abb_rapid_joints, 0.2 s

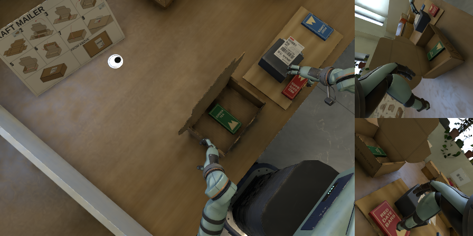R joints -20 48 10 133 57 -69 33, 348 -366 110, 13 -2 -99, 98 14 12, 74, tips 12 -4 105, 18 83 105, 4 83 105. L joints 30 28 -29 129 58 -102 18, 438 89 177, 40 16 -90, -47 88 -5, 66, tips 12 -1 105, 18 -79 105, 3 -79 105. Torso joints 255. Base. Camera 413 255 1422, 13 -17 -98, -77 -64 0
T_ROB_R: MoveAbsJ [-19.6,47.8,10.4,133.4,57.2,-68.5,32.8], vmax, fine, tool0;
T_ROB_R: g_MoveTo 74.4;
T_ROB_R: Set_thumb [12.2,-4.1,104.5];
T_ROB_R: Set_index [17.6,82.8,105.4];
T_ROB_R: Set_middle [3.8,83.0,105.0];
T_ROB_L: MoveAbsJ [29.9,28.3,-28.9,129.4,57.9,-101.6,17.6], vmax, fine, tool0;
T_ROB_L: g_MoveTo 65.6;
T_ROB_L: Set_thumb [12.2,-0.5,104.6];
T_ROB_L: Set_index [18.3,-78.8,105.4];
T_ROB_L: Set_middle [3.2,-78.7,105.4];
Set_torso [255.3];
Set_base [0.0,0.0,0.0];

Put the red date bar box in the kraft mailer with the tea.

T_ROB_R: MoveAbsJ [-21.4,45.2,11.3,136.1,54.6,-73.6,40.7], vmax, fine, tool0;
T_ROB_R: Set_thumb [12.3,-4.1,104.6];
T_ROB_R: Set_middle [3.8,83.2,105.0];
T_ROB_L: MoveAbsJ [30.0,28.3,-28.9,129.3,57.9,-101.6,17.6], vmax, fine, tool0;
T_ROB_L: g_MoveTo 66.0;
T_ROB_L: Set_thumb [12.2,-0.3,104.5];
T_ROB_L: Set_index [18.2,-79.0,105.4];
T_ROB_L: Set_middle [3.3,-79.0,105.4];
Set_base [0.1,0.0,0.0];
